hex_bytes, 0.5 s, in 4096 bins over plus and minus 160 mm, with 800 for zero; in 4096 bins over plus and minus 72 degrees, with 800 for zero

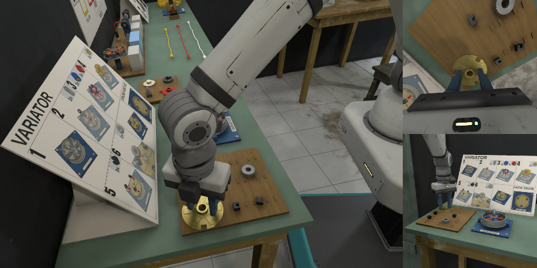R -37 433 277, 1 100 0, 94 -1 -34, 38. Camera 451, -6 66 75, 100 9 0

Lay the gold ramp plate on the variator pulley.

800800800800800800FFF
